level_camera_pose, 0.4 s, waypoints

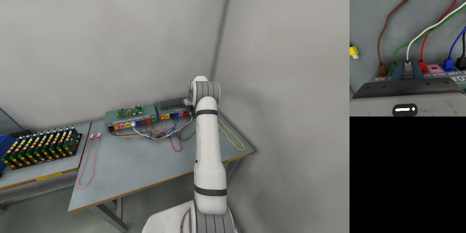R 123 597 765, -1 100 2, -96 0 -27, 27. Base. Camera 644, 0 64 77, 100 0 0
R531649441499600502404500473027 B500500500

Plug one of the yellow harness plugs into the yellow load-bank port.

R532643441499600502404500473027
